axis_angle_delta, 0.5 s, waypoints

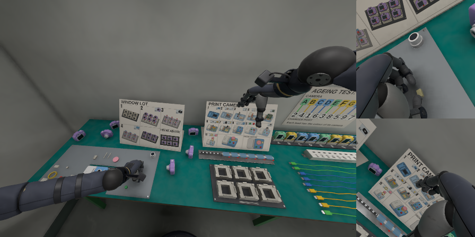R 450 -308 387, 0 0 -100, 100 0 0, 96, tips 15 -12 123, 21 106 124, 4 106 125, -13 107 122, -28 104 102. L 446 157 13, -1 -12 -99, -99 16 0, 9, tips 17 -30 106, 18 -64 108, 6 -43 75, -10 -40 66, -22 -39 60. Base. Camera 134 -9 657, 76 -8 -65, -11 -99 0

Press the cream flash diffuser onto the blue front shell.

right position: 0.0 0.0 0.0
left position: 0.1 -0.1 -1.2; rotation: -0.25 -0.94 0.24 0.1; gripper: 0.9; thumb: 0.0 0.0 0.0; index: 0.0 -0.1 0.0; middle: 0.0 0.0 0.0; ring: 0.0 0.0 0.0; little: 0.0 0.0 0.0
base: 0.0 0.0 0.0
